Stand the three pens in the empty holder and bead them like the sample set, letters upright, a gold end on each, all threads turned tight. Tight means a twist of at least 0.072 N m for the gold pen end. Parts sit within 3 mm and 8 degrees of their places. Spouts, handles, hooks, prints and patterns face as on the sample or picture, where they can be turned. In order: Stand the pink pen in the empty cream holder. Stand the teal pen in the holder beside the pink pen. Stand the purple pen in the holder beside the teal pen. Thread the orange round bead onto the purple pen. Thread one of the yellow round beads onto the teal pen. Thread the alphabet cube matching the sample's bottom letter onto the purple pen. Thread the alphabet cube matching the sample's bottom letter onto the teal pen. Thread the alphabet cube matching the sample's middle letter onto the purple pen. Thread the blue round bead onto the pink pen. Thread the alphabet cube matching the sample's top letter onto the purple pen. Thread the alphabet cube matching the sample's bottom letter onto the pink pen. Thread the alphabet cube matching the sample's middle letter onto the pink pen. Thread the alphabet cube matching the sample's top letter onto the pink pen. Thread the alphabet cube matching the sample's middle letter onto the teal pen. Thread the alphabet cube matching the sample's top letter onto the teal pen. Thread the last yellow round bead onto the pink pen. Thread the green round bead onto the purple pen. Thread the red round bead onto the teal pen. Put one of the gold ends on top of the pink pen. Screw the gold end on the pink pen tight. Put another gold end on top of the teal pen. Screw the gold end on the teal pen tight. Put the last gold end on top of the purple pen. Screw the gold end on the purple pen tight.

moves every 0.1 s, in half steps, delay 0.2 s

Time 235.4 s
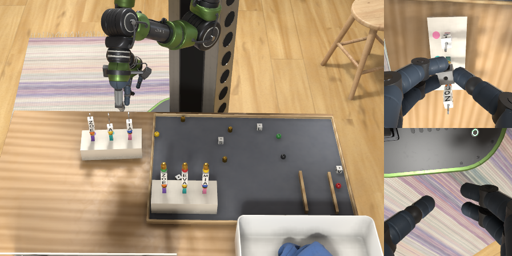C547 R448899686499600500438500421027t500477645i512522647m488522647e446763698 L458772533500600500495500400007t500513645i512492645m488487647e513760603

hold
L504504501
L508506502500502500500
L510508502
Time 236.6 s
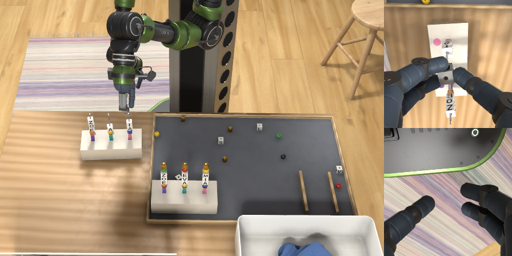C547 R448899686499600500438500421027t500477645i512522647m488522647e446763698 L462775534500600501493501400007t500513645i512492645m488487647e515761605

L504512503
L502512502
L502512502
L502510502
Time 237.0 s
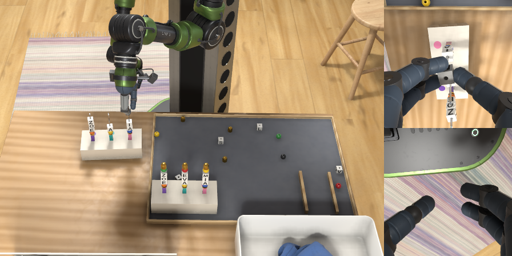C547 R448899686499600500438500421027t500477645i512522647m488522647e446763698 L462776534500600502492502400007t500513645i512492645m488487647e516761606

L502510502
hold
hold
hold
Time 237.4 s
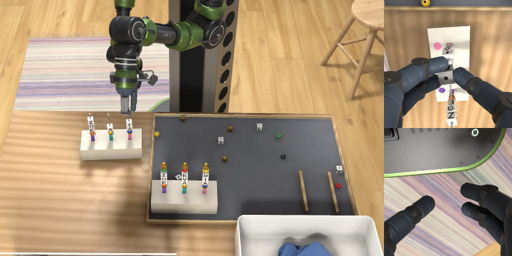C547 R448899686499600500438500421027t500477645i512522647m488522647e446763698 L462778534500600502492502400007t500513645i512492645m488487647e517761606

L498512498
L498522498
L498530498
L500532500
L500530500
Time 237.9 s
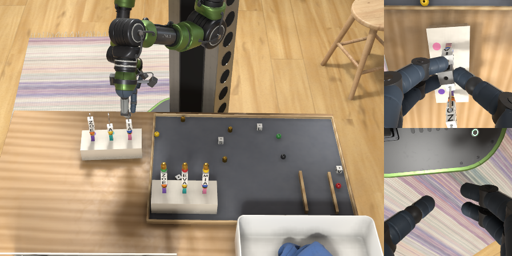C547 R448899686499600500438500421027t500477645i512522647m488522647e446763698 L462780533500600502492502400007t500513645i512492645m488487647e517762607

L500524500t500496499i500501500m500508497
Lt500499499i500501500m500503499
L502508500t500501500i500499500m500499500
Lt500502500i500497500m500498500
